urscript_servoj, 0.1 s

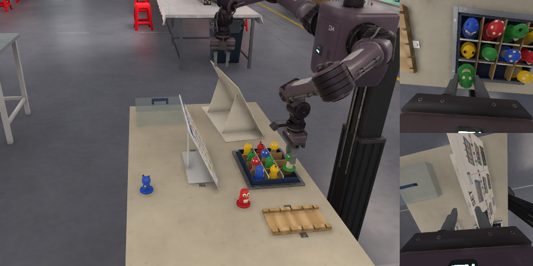R joints 135 67 -135 105 -83 15 40, 441 -383 312, 0 0 -100, -99 12 0, 43. L joints 82 41 -121 127 -63 -26 -8, 272 145 99, 0 0 -100, 0 -100 0, 35. Torso joints 843. Base. Camera 833 1320 840, -15 -88 -46, -99 16 3
servoj([2.3502, 1.1629, -2.3634, 1.8359, -1.4423, 0.2582, 0.6952]) # right
rq_move(156) # right
servoj([1.4311, 0.7111, -2.1132, 2.2231, -1.1034, -0.4559, -0.1392]) # left
rq_move(175) # left
set_torso([0.843])
set_base([0.000, 0.000, 0.0000])

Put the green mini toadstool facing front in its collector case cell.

servoj([1.4277, 0.7103, -2.1147, 2.2200, -1.1002, -0.4588, -0.1423]) # left
rq_move(193) # left
set_base([0.000, 0.000, -0.0003])
